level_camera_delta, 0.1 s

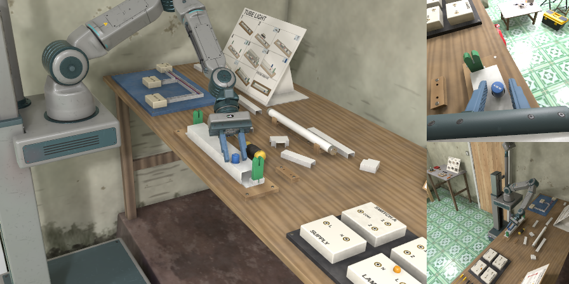R 62 614 1162, 16 64 -75, -98 0 -20, 36. Base. Camera 1528, 0 44 90, 100 -1 0

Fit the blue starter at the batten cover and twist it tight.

R501490501500500500500 B500500500
